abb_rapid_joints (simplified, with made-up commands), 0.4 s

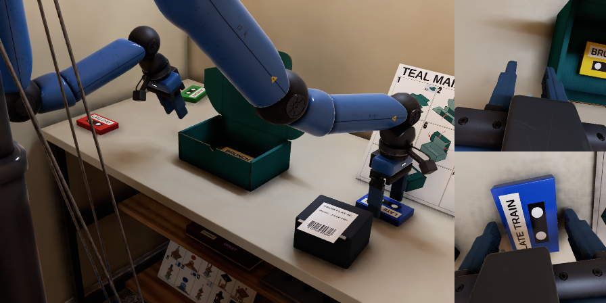R joints 19 33 48 0 -81 -105, 587 -390 24, 0 0 -100, 100 -6 0, 87. L joints -9 -7 115 -4 -84 8, 479 170 117, 43 0 -90, 0 -100 0, 36. Torso joints 753. Base. Camera -430 -801 680, 67 58 -46, 66 -75 2
T_ROB_R: MoveAbsJ [19.0,33.0,48.1,-0.1,-81.1,-105.5], v10, fine, tool0;
T_ROB_R: g_MoveTo 87.2;
T_ROB_L: MoveAbsJ [-8.5,-6.7,115.4,-3.7,-83.6,8.3], v10, fine, tool0;
T_ROB_L: g_MoveTo 36.4;
Set_torso [753.0];
Set_base [0.0,0.0,0.0];

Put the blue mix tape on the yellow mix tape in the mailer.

T_ROB_R: MoveAbsJ [19.0,33.6,45.4,-0.1,-78.8,-105.4], v30, fine, tool0;
Set_base [-0.1,0.0,0.0];
